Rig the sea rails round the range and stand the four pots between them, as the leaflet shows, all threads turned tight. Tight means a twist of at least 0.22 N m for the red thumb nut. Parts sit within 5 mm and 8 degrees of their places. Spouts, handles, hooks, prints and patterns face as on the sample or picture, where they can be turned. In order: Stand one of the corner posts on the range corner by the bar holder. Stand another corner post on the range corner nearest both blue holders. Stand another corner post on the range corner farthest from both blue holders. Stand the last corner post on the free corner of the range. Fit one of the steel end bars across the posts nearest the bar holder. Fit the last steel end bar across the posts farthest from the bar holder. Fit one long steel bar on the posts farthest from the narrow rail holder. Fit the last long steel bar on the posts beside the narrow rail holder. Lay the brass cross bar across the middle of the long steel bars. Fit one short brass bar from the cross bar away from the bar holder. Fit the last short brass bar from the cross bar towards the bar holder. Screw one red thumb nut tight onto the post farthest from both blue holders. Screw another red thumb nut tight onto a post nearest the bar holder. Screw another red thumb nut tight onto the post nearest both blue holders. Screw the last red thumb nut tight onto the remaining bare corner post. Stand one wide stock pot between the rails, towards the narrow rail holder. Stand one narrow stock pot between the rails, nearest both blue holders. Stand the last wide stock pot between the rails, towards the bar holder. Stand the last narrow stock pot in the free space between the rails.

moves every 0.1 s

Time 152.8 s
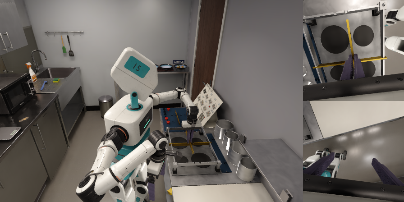C528 R510685391500600500464500407128e449649360 L573726514499600501400500495005e563662587

L504509458
L503516470
L502519484
L501517495
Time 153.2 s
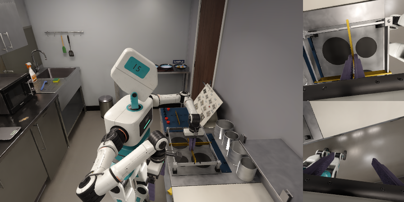C528 R510685391500600500464500407128e449649360 L574734499500600501400500495005e569665574

L500509500
L500502501500501500500
hold
hold
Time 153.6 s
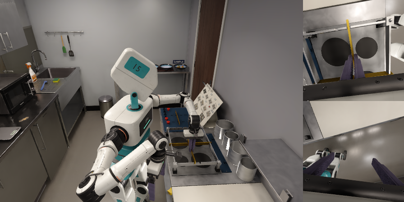C528 R510685391500600500464500407128e449649360 L574735500500600501400500496005e569667574

L500505501
L500511501
L500511500
L500508500
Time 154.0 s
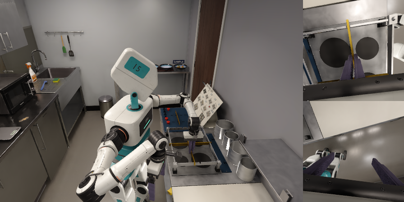C528 R510685391500600500464500407128e449649360 L574739500500600501400500496005e568668574

L500506500
L500506500
L500506500
L500506500
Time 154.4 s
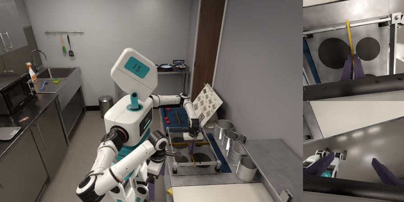C528 R510685391500600500464500407128e449649360 L574742500500600501400500496005e568670574

hold
hold
L500502500500500501523
hold
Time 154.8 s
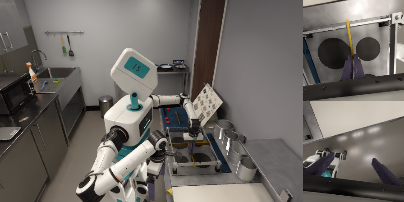C528 R510685391500600500464500407128e449649360 L574743500499600501400499496005e568670574

L500502500500500500500
hold
hold
hold
L500496500
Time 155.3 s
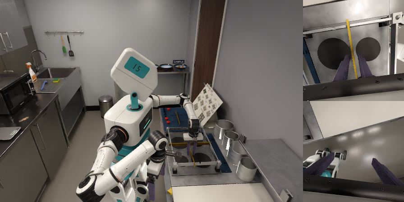C528 R510685391500600500464500407128e449649360 L574743500499600501400499496028e568670574

L500488500
L500479501
L500471502
L500470511
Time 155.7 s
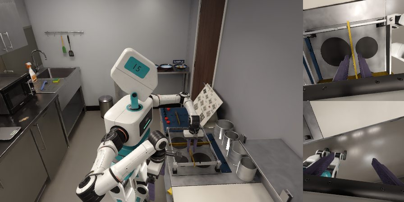C528 R510685391500600500464500407128e449649360 L574734500500600500400500496028e568666575

L499477528
L499486542
L499494550
L498499553
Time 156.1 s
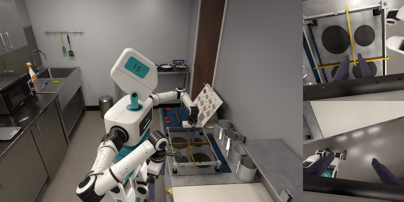C528 R510685391500600500464500407128e449649360 L574727514500600500400500496028e561663591

L498500553
L499500553
L499500553
L498500553
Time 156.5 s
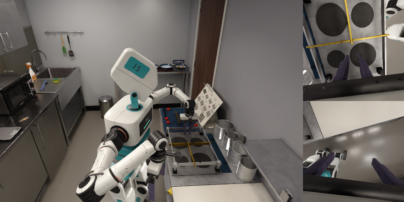C528 R510685391500600500464500407128e449649360 L573727541500600500400500496028e544662610

L498500553
L499500553
L499500553
L499500553
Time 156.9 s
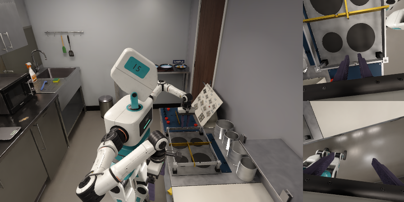C528 R510685391500600500464500407128e449649360 L572727561499600500400499496028e524660622

L499500553e461497513
L499500553e465499510
L499500553e467499507
L499500553e471498505
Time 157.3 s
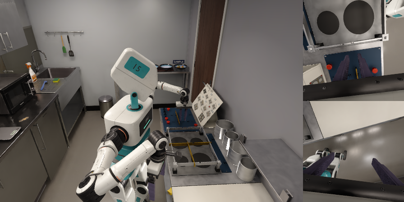C528 R510685391500600500464500407128e449649360 L572727585499600500400499496028e507658626

L499500553e475498503
L499500553e479499502
L499500553
L499500553
